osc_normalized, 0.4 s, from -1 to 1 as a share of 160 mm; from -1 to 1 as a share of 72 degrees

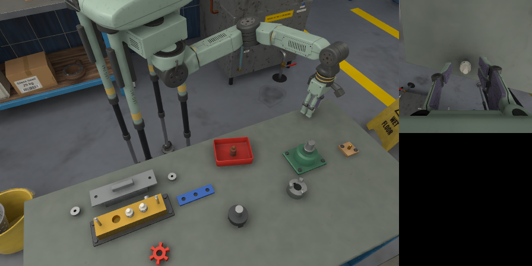R 691 336 899, 0 0 -100, -8 -100 0, 56. Base. Camera 958 -509 1670, -48 43 -77, 68 73 -2

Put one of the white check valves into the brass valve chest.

[0.000, 0.000, -0.003, 0.000, 0.000, 0.000, 0.72, 0.000, 0.000, 0.000]
